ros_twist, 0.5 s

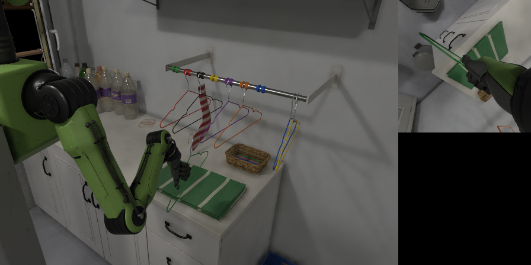R 409 -353 1068, 27 -83 -49, 36 56 -74, 0, tips 54 100 78, 23 46 56, 5 45 54, -12 42 47. Base. Camera -416 -718 1733, 82 35 -46, 40 -92 2

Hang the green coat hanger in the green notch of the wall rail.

twist: {linear: {x: 0.072, y: 0.217, z: 0.007}, angular: {x: 0.26, y: 0.20, z: 0.58}}
gripper: {position: 0.000}
thumb: {thumb_x: 0.000, thumb_y: 0.000, thumb_z: 0.000}
index: {index_x: 0.000, index_y: 0.000, index_z: 0.000}
middle: {middle_x: 0.000, middle_y: 0.000, middle_z: 0.000}
ring: {ring_x: 0.000, ring_y: 0.000, ring_z: 0.000}
cmd_vel: {linear: {x: 0.000, y: 0.000}, angular: {z: 0.000}}
